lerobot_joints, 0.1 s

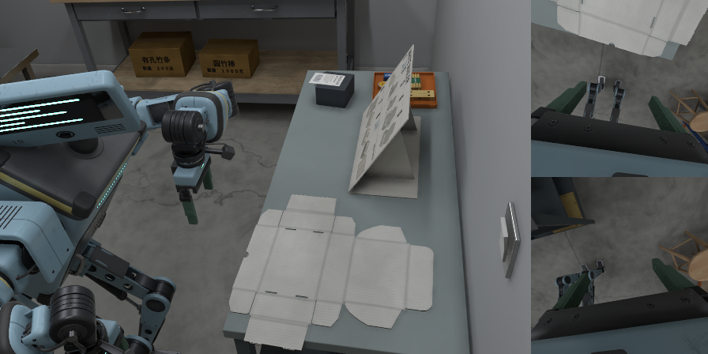R joints 37 92 18 115 103 -108 29, 379 -475 957, 0 1 -100, -2 -100 -1, 110. L joints 136 3 -70 90 103 -110 91, 429 -44 1023, 0 0 -100, 0 -100 0, 110. Torso joints 303. Base. Camera 854 -910 1832, -23 75 -62, 97 21 -10
{"right_j1.pos": 37.0, "right_j2.pos": 92.4, "right_j3.pos": 18.4, "right_j4.pos": 115.0, "right_j5.pos": 102.5, "right_j6.pos": -108.0, "right_j7.pos": 28.5, "right_grip.pos": 100, "left_j1.pos": 136.0, "left_j2.pos": 3.1, "left_j3.pos": -69.8, "left_j4.pos": 89.5, "left_j5.pos": 102.9, "left_j6.pos": -110.5, "left_j7.pos": 90.9, "left_grip.pos": 100, "t1.pos": 302.6, "forward.pos": 0.0, "left.pos": 0.0, "turn_left.pos": 0.0}

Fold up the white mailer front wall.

{"right_j1.pos": 37.0, "right_j2.pos": 90.1, "right_j3.pos": 18.1, "right_j4.pos": 113.8, "right_j5.pos": 101.9, "right_j6.pos": -107.3, "right_j7.pos": 29.5, "right_grip.pos": 100, "left_j1.pos": 136.0, "left_j2.pos": 3.1, "left_j3.pos": -69.8, "left_j4.pos": 89.5, "left_j5.pos": 102.9, "left_j6.pos": -110.5, "left_j7.pos": 90.9, "left_grip.pos": 100, "t1.pos": 302.6, "forward.pos": 0.1, "left.pos": 0.1, "turn_left.pos": 0.0}
